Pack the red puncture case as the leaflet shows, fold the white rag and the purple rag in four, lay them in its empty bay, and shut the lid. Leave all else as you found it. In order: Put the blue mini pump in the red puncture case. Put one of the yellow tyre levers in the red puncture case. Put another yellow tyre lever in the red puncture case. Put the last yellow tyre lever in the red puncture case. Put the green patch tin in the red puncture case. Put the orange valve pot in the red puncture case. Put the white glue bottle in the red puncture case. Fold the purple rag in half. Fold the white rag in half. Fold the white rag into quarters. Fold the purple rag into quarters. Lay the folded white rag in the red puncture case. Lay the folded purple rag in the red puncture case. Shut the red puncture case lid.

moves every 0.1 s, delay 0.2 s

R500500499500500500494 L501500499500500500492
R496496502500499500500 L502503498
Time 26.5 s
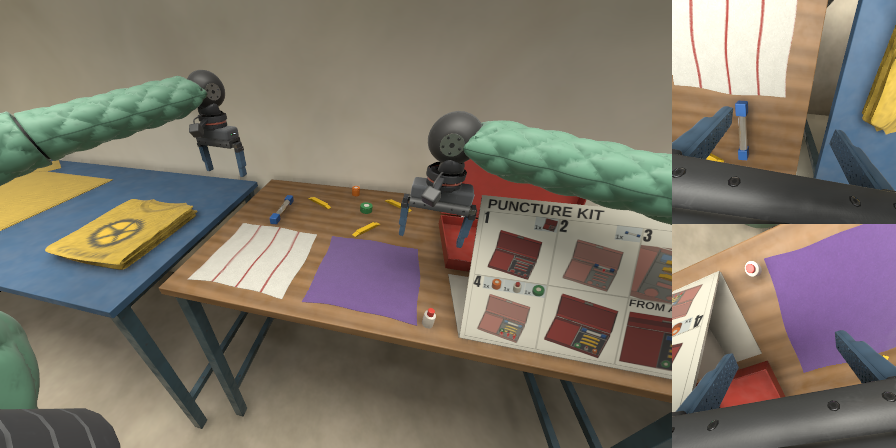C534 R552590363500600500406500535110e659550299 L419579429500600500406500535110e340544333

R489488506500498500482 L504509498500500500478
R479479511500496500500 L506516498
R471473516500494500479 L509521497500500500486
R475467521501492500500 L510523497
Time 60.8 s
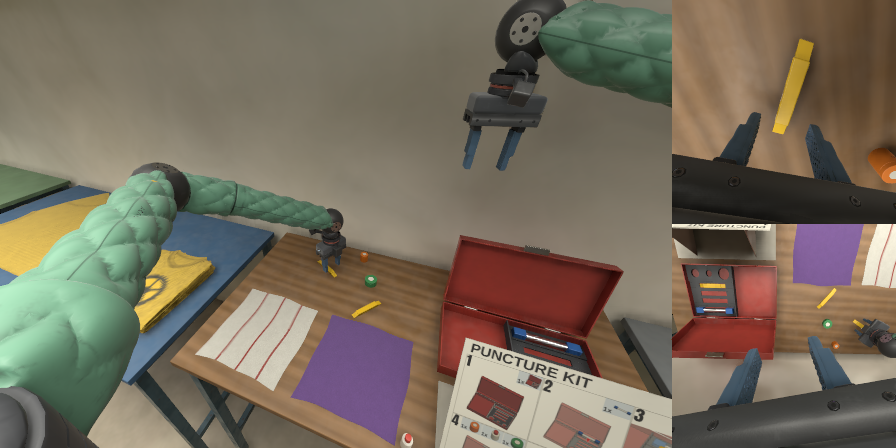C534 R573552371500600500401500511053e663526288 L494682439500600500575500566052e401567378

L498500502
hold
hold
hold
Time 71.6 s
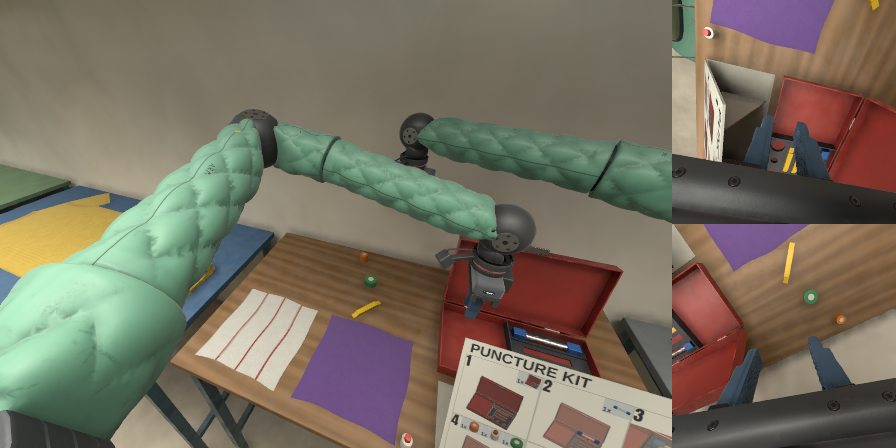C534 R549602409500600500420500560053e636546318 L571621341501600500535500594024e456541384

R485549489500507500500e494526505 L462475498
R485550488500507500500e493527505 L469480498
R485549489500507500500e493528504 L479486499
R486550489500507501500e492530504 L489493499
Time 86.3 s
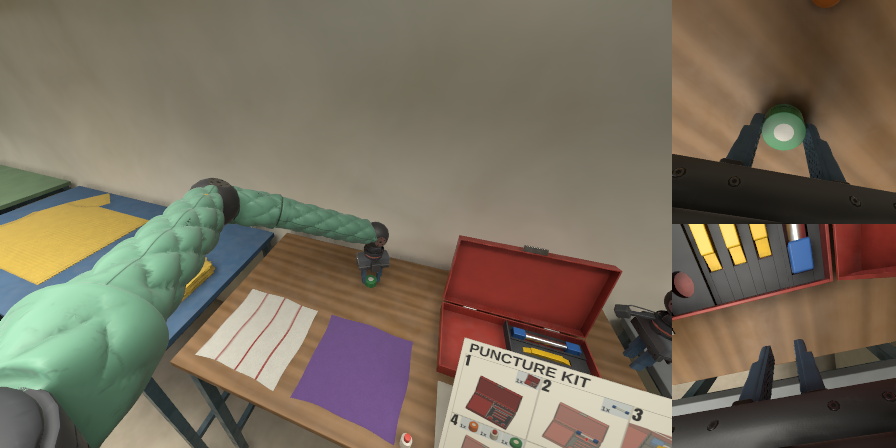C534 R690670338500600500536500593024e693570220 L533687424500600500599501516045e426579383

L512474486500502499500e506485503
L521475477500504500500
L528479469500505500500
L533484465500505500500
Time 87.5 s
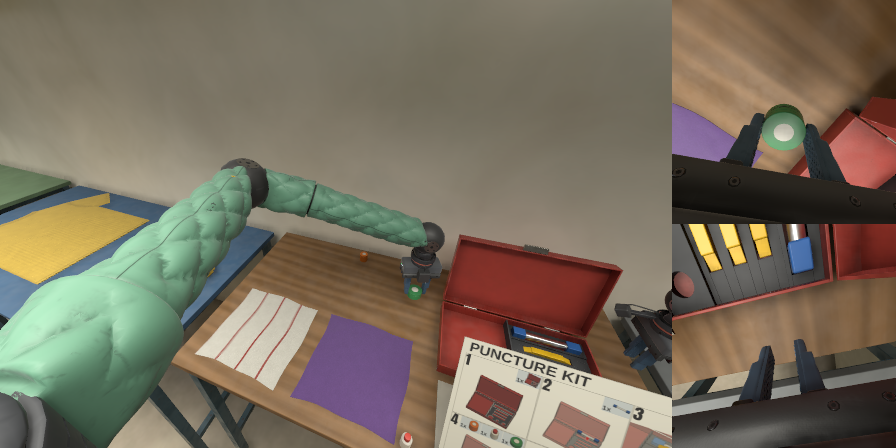C534 R690669338500600500536500593024e693570220 L565666391500600500600500498045e447568386

Re499497506 L535497462500506500500e539501496
L536499462500505500500e542504493
Re499500505 L535501462500505499500e542507492
L535504461500506499500e540507491
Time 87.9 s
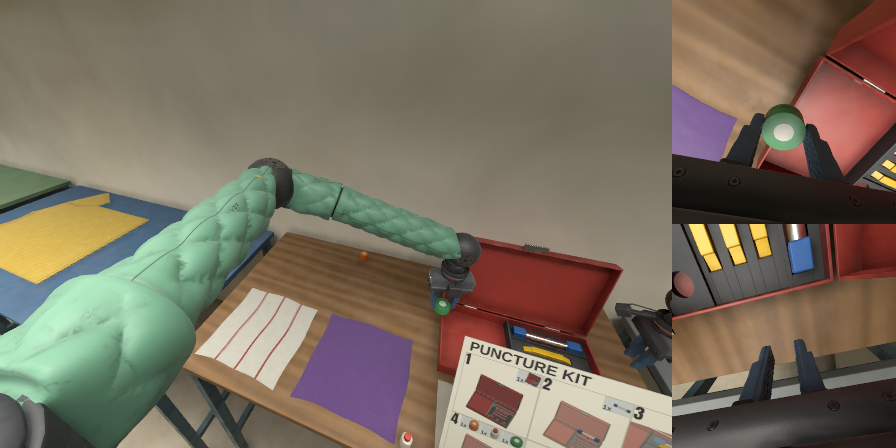C534 R690669338500600500536500593024e693569220 L581664374500600500599500489045e463568384

L536505461500506499500
L536505463500506500500
L535508462500506500500
L535509462500505499500e543511483
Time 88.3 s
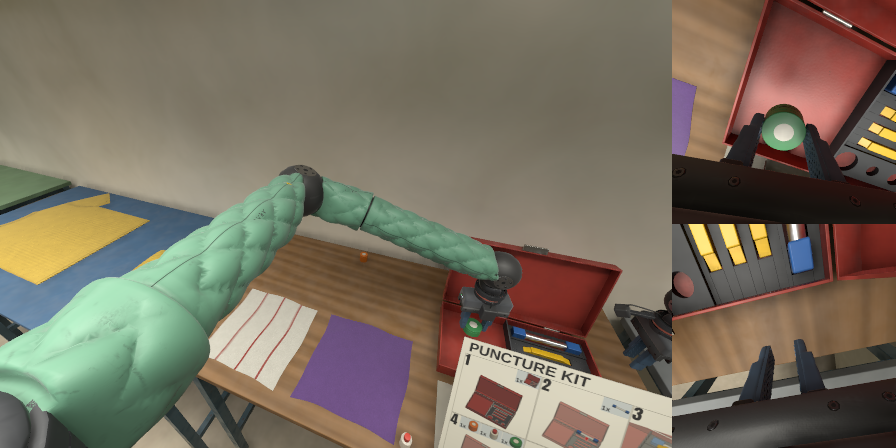C534 R690670339500600500536500593024e693569220 L598665358500600500598500480045e480570381

L535509462500505499500e544509481
L534509463500506500500
L532511466500506500500
L527512471500504499500
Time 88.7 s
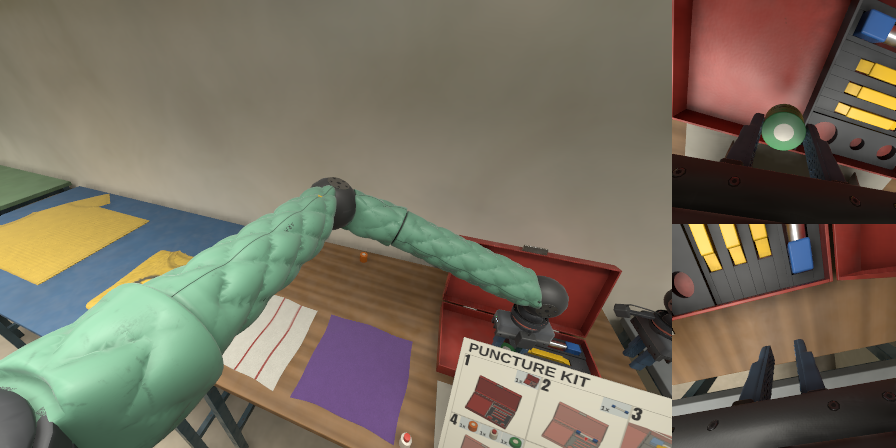C534 R690670339500600500536500593024e692570221 L614669342500600500596500472045e498575374

L519513478500503499500
L511512487
L504507495
L500503497
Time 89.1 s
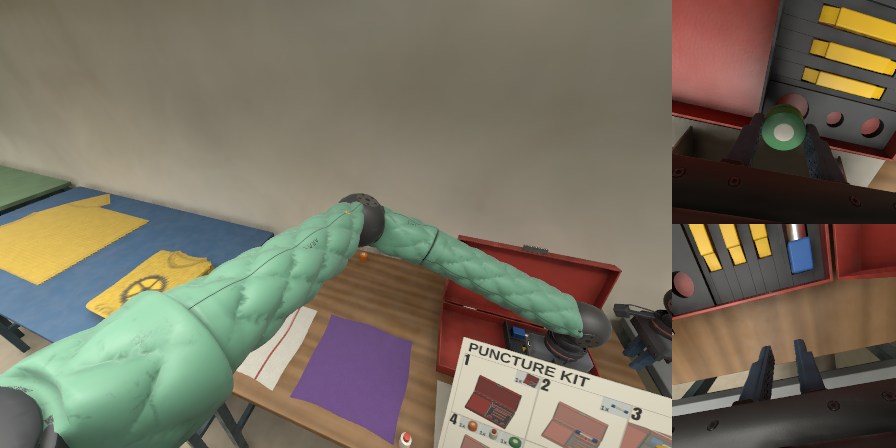C534 R689670339500600500536500593024e692570221 L626675329500600500594500466045e512580366

hold
hold
L500509503501501500500e506503496
L501517505
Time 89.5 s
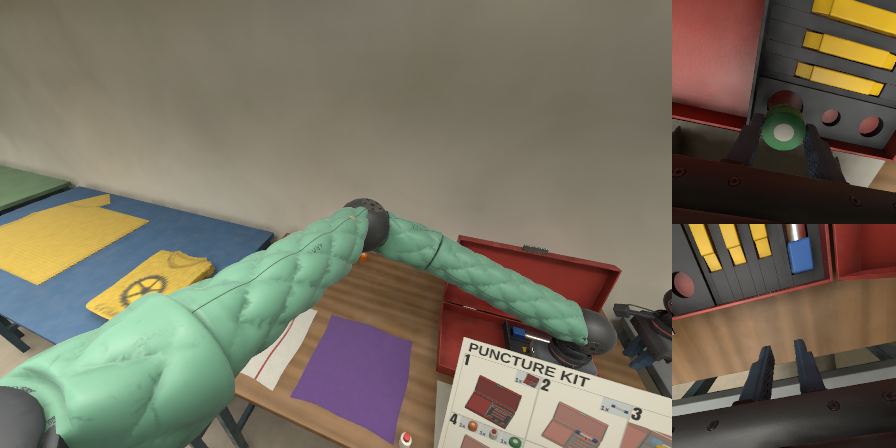C534 R690670339500600500536500593024e692570221 L627677328500600500594500465045e513582365

L501517504
L499513502
L498511501
L499509500
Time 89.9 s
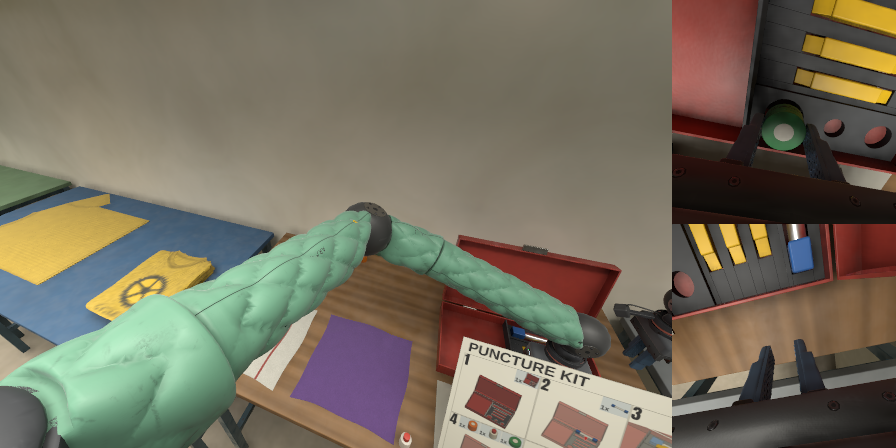C534 R690670339500600500536500593024e692570221 L628682330500600500594500465045e514584364

L499505499
hold
hold
L499500500500500500510
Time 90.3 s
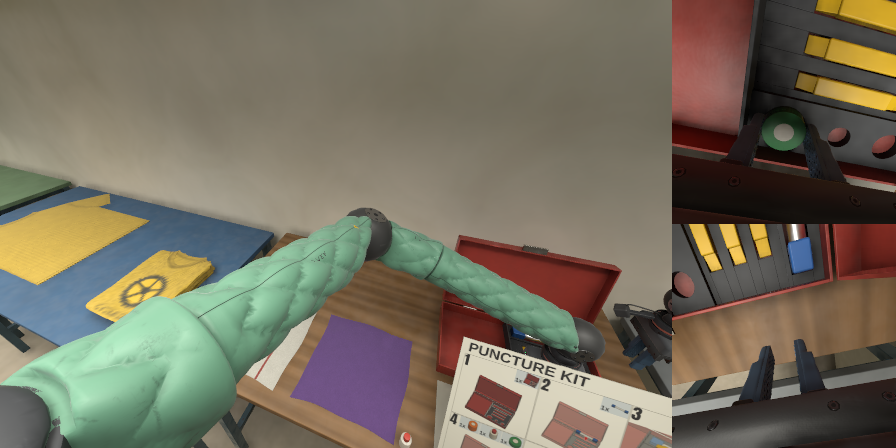C534 R690670339500600500536500593024e692570221 L628686330500600500594500465045e515586363

L499500500500500500507
hold
hold
hold
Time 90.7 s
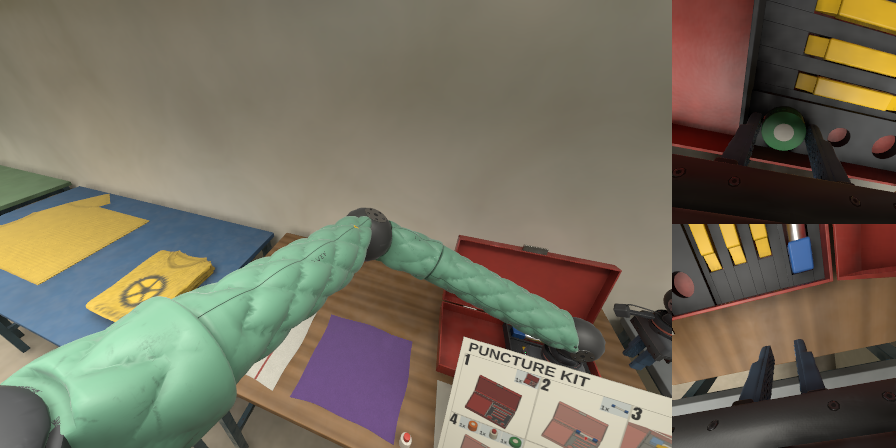C534 R690670339500600500536500593024e692570221 L628686330500600500594500465052e515586363

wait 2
L499489499
L498478500
L495470503e497482506
R497499500 L489468506e490479510
R488498502500497500500 L476473517e478481516
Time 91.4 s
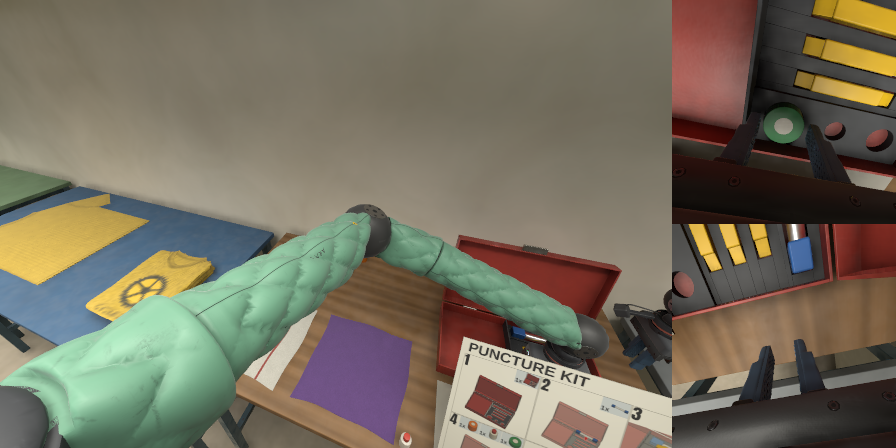C534 R690670339500600500536500593024e692569221 L628681330500600500594500465052e514584364

R476497505501493500504 L462484528
R463496508501490500500 L456490532
R455496509502488500503e498501515 L456490531
R450495511502486500500e498500517 L455489532
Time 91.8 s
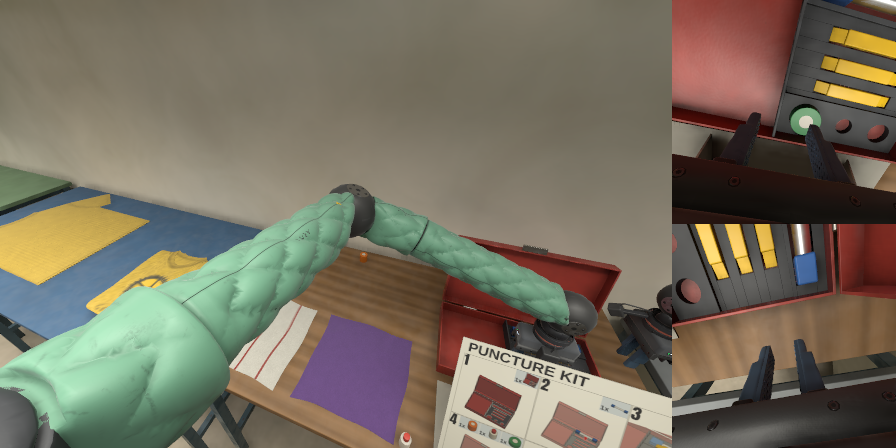C534 R684669340500600501531499595027e692570222 L618670338500600501594500465052e503575372

R447494511502485500500e497502521 L455490531
R445495511502485500500e497502521 L453492528
R447494512502485500505e496502524 L453491524
R446495512502485500500e495502527 L449494518
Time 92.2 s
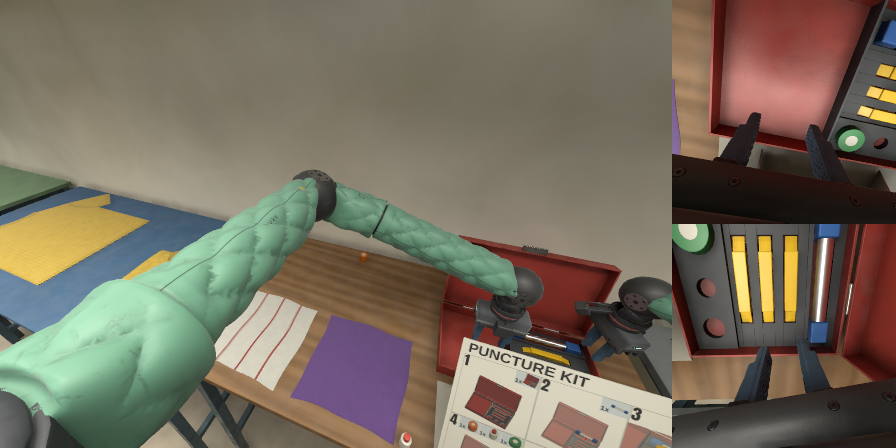C534 R664668344499600503511497599030e692570227 L599666351500600501594500465052e483571380

R447495512502485499500 L447495510
R446495513502484499500 L445497500e454493506
R446496514502484500505 L446501490e457495504
R448496516502485500500 L450504480e462499502
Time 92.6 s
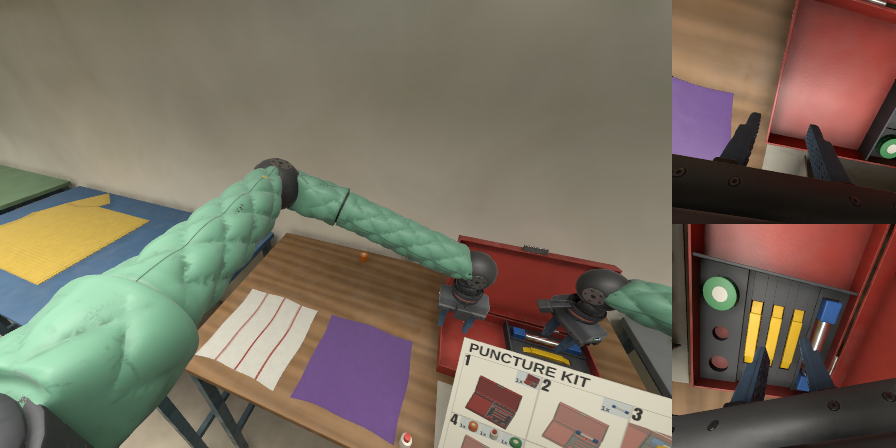C534 R641665350499600506488494599035e690570237 L578663359500600501594500465052e461567385

R448498518502485499500 L452506473e464502501
R450497521503484499500 L456505469e469502500
R450499522503484499505 L456509465e473504499
R451498525502484499500 L458508463
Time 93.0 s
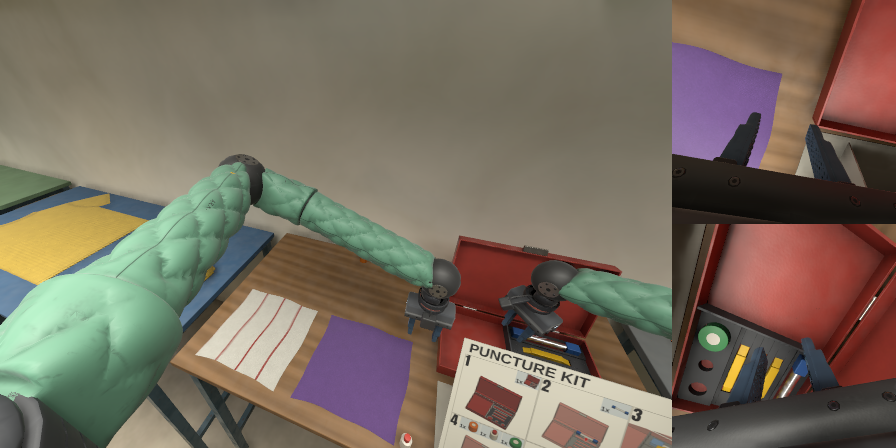C534 R619664357499600509465491593040e686571252 L556664352500600501593500465052e443565386

R452500527502484498503e477504547 L459508464
R453502529503483498500e475505546 L462508466
R454502532503483498500e473503546 L466507469
R458503533503484499500e471504544 L474506476
